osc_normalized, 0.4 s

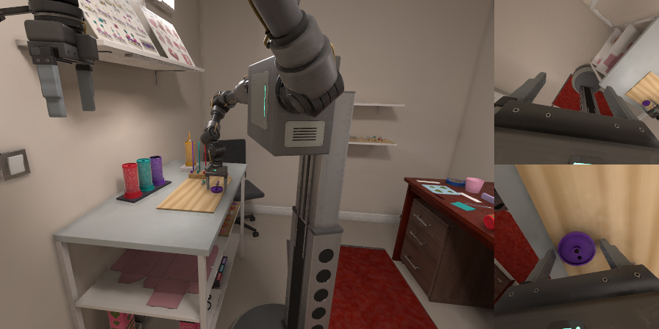R 240 -431 880, 0 0 -100, 92 -38 0, 84. L 547 320 1348, 0 0 -100, 0 -100 0, 110. Base. Camera 347 811 1380, -20 -94 -28, -98 21 2

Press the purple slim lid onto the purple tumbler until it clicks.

[0.000, -0.001, -0.001, 0.000, 0.004, 0.000, 0.47, 0.000, 0.000, 0.000, 0.000, 0.000, 0.000, -1.00, 0.000, 0.000, 0.000]
